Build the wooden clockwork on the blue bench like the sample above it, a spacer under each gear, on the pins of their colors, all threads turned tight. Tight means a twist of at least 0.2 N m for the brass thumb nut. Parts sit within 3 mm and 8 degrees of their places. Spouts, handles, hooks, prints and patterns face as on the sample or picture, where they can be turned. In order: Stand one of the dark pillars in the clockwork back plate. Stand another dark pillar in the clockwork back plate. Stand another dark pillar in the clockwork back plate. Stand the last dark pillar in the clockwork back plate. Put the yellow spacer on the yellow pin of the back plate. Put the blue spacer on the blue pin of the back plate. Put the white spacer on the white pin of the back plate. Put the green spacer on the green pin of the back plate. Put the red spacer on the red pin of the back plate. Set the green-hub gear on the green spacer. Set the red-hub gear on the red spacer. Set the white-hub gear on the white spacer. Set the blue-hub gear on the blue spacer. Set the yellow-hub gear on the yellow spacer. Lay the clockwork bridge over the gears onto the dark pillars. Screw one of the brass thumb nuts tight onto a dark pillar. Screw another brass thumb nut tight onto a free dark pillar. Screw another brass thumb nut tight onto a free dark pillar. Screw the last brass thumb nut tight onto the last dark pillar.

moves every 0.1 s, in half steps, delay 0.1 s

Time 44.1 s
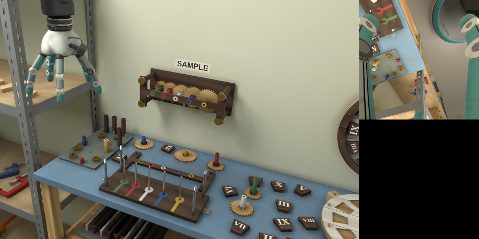C526 R428573456500600500401500515158t500410647i585472647m553573647r447573647l415472647e358479388

hold
B501496500
B503485500
R504500498 B505470500
B508457500
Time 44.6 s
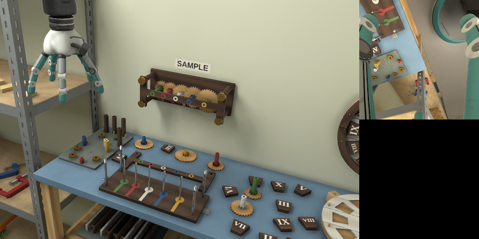C526 R431573456501600500401501515158t500410647i585472647m553573647r447573647l415472647e361479389

B510448500
B510444500
B510444500
R496498499 B509450500
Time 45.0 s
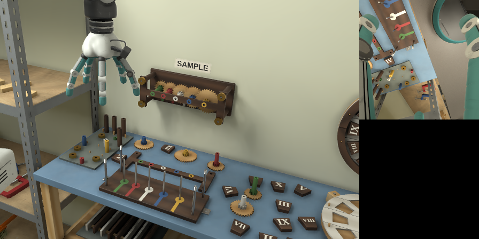C526 R456573457500600500401500515158t500410647i585472647m553573647r447573647l415472647e383479389

B507459500
B505471500
B503485500
hold
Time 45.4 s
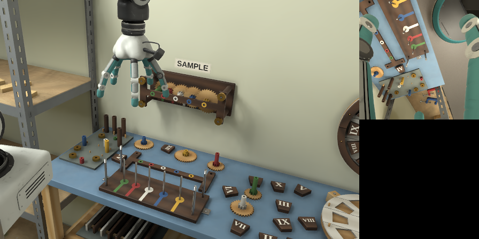C526 R473573457500600500401500515158t500410647i585472647m553573647r447573647l415472647e402479389

hold
hold
hold
hold
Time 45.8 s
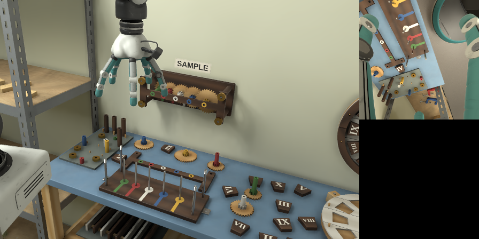C526 R472573457500600500401500515158t500410647i585472647m553573647r447573647l415472647e403479390

hold
hold
hold
hold
Ri505498498l495498498
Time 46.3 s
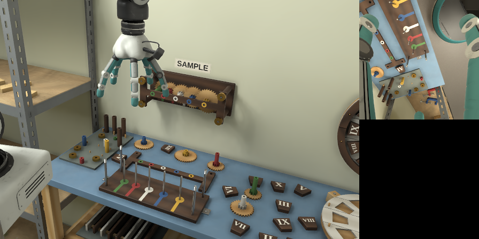C526 R473573457500600500401500515158t500410647i585472647m553573647r447573647l415472647e403479390

Ri514496493l486496493
Ri518494490l482494490
Ri520494486l480494486
Ri515495488l485495488
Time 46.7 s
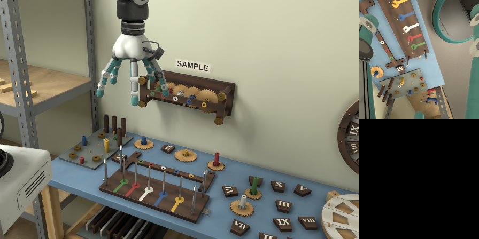C526 R473573457500600500401500515158t500410647i601467639m553573647r447573647l399467639e403479390

hold
hold
hold
R492500484t500502500m499498500r501498500
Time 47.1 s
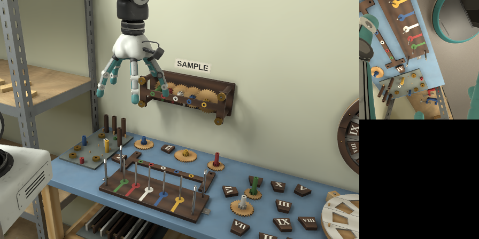C526 R473573457500600500401500515158t500410647i612464629m553573647r447573647l388464629e403479390

R480504470500502500500t500505500m497496500r503496500
R465514473503510500500t500508500m495493500r505493500
R452526491503516500500t500510500m494492500r506492500
R456534525503520500500t500510500m494492500r506492500
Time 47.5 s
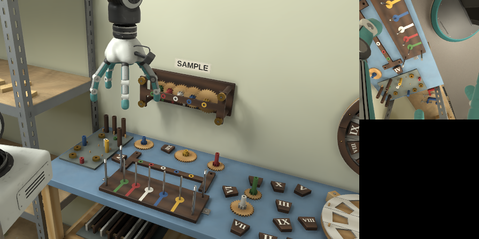C526 R467575453501600501402500521149t500417647i612463629m548567647r452567647l388463629e399479385

R463540555504522498500t500508500m494492500r506492500
R471540568504522498500t500506500m494492500r506492500
R472538569504520501500t500505500m494491500r506491500
R472538569504520501500t500506500m494491500r506491500
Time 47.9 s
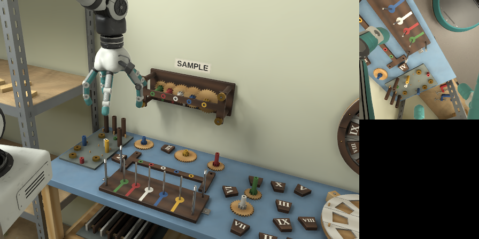C526 R459584465502600503407501536125t500428647i612463629m541556647r459556647l388463629e401479388

R471538568506522499500t500507500m494491500r506491500
R471538568506522499500t500508500m493491500r507491500
R471538568506522499500t500508500m493491500r507491500
R471538568507522500500t500508500m493491500r507491500
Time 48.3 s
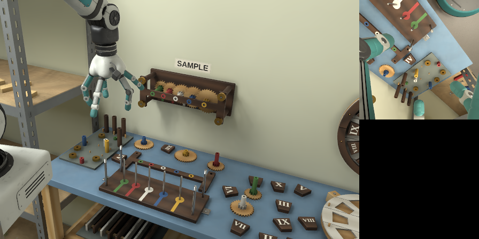C526 R452593480504600506414500551101t500437647i612463629m533545647r467545647l388463629e407480398

R471536568507520500500t500508500m493491500r507491500
R472536567506520502500t500508500m493491500r507491500
R472538567506522502500t500509500m493490500r507490500
R472538567504522501500t500510500m493490500r507490500
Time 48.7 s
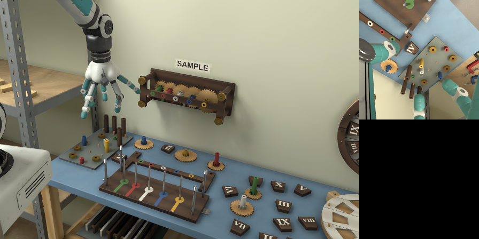C526 R445602496504600509424497565076t500447647i612463629m525535647r475535647l388463629e410483410

R471536568506520499500t500511500m493490500r507490500
R471536568507520500500t500511499m493491499r507491499
R471536565506522502500t500511499m496495499r504495499
R473536565506522502500t500511500m496495500r504495500
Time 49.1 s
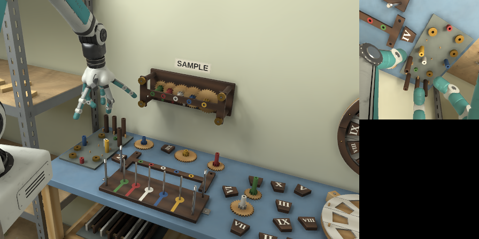C526 R439610512506599511436495576049t500461647i612463629m517523647r483523647l388463629e412488424

R472538567507520500500t500511500m497496500r503496500
R472538567507520500500t500511500
R472536567506520502500t500504498i500500501m497496498r503496498l500500501
R472536567508520503500t500511494i497501503m493490494r507490494l503501503
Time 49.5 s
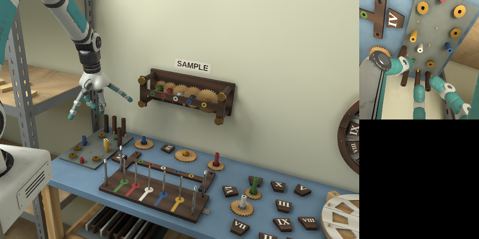C526 R432619528507599514449491586033t500474646i612463629m514519647r486519647l388463629e411495437

R474536568508520503500t500502500i501500500m501500500r499500500l499500500
R480536570506520502500t500503500i499500501m499498500r501498500l501500501
R487536570504516501500t500508497i495502504m496494497r504494497l505502504
R496536572504512501500t500497502i501500499m502503502r498503502l499500499
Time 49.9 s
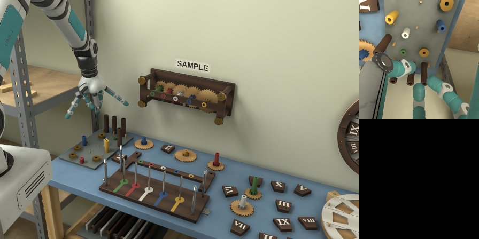C526 R427628544508598517463487592023t500479644i612464630m511515645r489515645l388464630e410505449

R506536572504510501500t500496503
R513532565504508501500
R517526558
R517518543
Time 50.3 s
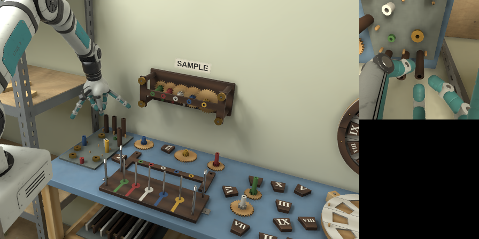C526 R428636560509598518470485594029t500477646i613464629m513518647r487518647l388464629e411519461

R514510528
R509504512
hold
hold
